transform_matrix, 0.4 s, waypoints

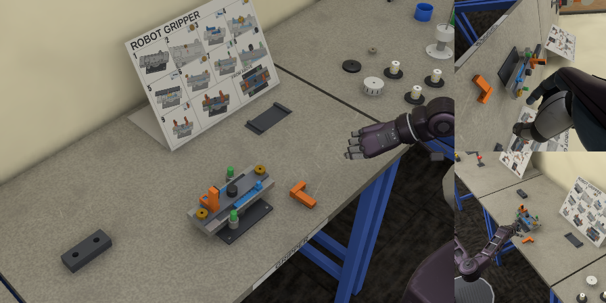R 470 -224 171, 70 -3 -72, 5 100 1, 18, tips 13 18 105, 13 61 106, 5 37 62, -9 34 56, -18 33 50. Base. Camera -101 531 1046, 58 -42 -70, -58 -81 0
matrix: -0.717 0.053 0.696 0.470 0.043 0.999 -0.032 -0.224 -0.696 0.007 -0.718 0.171; gripper: 0.018; thumb: 0.013 0.018 0.105; index: 0.013 0.061 0.106; middle: 0.005 0.037 0.062; ring: -0.009 0.034 0.056; little: -0.018 0.033 0.050
base: 0.000 0.000 0.000

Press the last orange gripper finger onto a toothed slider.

matrix: -0.696 -0.183 0.695 0.478 -0.130 0.983 0.129 -0.159 -0.706 -0.001 -0.708 0.141; index: 0.013 0.061 0.105
